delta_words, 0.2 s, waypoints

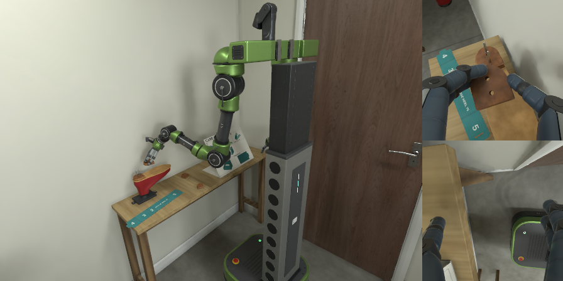R 445 806 1709, 0 99 16, 72 11 -69, 126, tips 0 -75 146, 12 74 147, -12 74 147. L -429 582 1246, -59 74 -32, -35 12 93, 36, tips 0 27 144, 12 -15 143, -12 -35 147. Base. Camera 830, -2 36 93, 100 6 0

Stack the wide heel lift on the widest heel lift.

R right 0 tipaway 0 L left 43 down 3 near 28 tipaway 0 close 14t500486496i500500500m500523495
